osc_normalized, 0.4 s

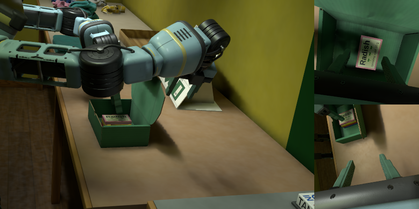R 622 -246 238, -13 45 -88, 99 1 -14, 57. L 508 11 95, 25 -1 -97, -2 -100 1, 71. Base. Camera 154 -1384 660, 31 88 -36, 95 -29 12

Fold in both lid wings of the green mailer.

[-0.002, 0.105, 0.002, 0.000, 0.000, 0.000, -0.04, -0.041, 0.565, 0.199, -0.074, -0.032, -0.395, -0.24, 0.000, 0.000, 0.000]
